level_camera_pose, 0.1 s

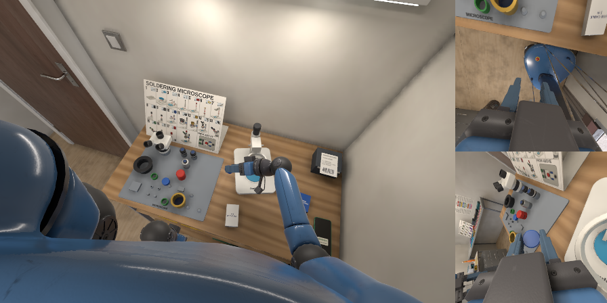R 16 788 392, -79 56 25, 61 64 47, 35. L -181 794 101, 1 100 5, 95 0 -30, 42. Base. Camera 941, 0 86 52, 100 0 0
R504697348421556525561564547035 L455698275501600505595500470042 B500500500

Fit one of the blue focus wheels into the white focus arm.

R510693351420553529560572534026
